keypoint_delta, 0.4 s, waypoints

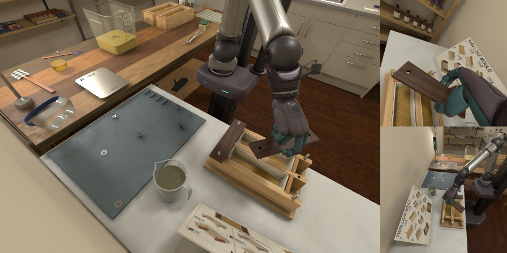R 282 407 304, 1 100 -1, 31 -1 -95, 45, tips 15 16 124, 24 76 125, 6 76 125, -10 42 56, -22 42 51. Base. Camera 625, 4 76 65, 100 -5 0

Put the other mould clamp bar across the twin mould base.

R574509458486501474520500530t501518497i498491499m500491498r500500500l501500500
